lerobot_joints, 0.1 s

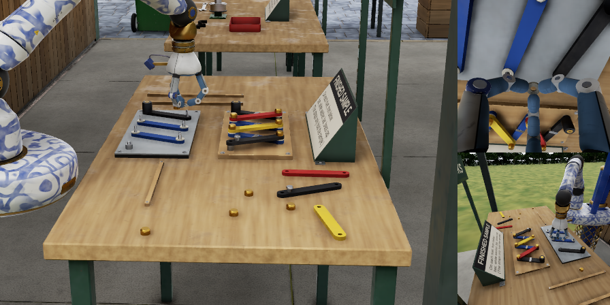R joints -58 46 8 74 -7 61 -14, 320 502 925, 0 -1 -100, 17 99 -1, 16, tips 0 -17 132, 13 8 132, -13 8 132. Torso joints 537. Base. Camera 1043 -1329 1491, -29 90 -34, 95 31 0
{"j1.pos": -57.7, "j2.pos": 46.2, "j3.pos": 8.3, "j4.pos": 73.8, "j5.pos": -6.8, "j6.pos": 60.8, "j7.pos": -13.6, "grip.pos": 11, "thumb_x.pos": 0.0, "thumb_y.pos": -16.6, "thumb_z.pos": 132.1, "index_x.pos": 13.5, "index_y.pos": 8.1, "index_z.pos": 131.8, "middle_x.pos": -13.3, "middle_y.pos": 7.5, "middle_z.pos": 132.0, "t1.pos": 537.1, "forward.pos": 0.0, "left.pos": 0.0, "turn_left.pos": 0.0}

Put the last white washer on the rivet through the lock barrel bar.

{"j1.pos": -60.2, "j2.pos": 51.1, "j3.pos": 8.2, "j4.pos": 65.5, "j5.pos": -6.9, "j6.pos": 63.6, "j7.pos": -11.1, "grip.pos": 0, "thumb_x.pos": 0.0, "thumb_y.pos": -14.3, "thumb_z.pos": 131.0, "index_x.pos": 9.7, "index_y.pos": 5.3, "index_z.pos": 129.0, "middle_x.pos": -10.1, "middle_y.pos": 4.0, "middle_z.pos": 129.2, "t1.pos": 537.1, "forward.pos": 0.0, "left.pos": 0.0, "turn_left.pos": 0.0}
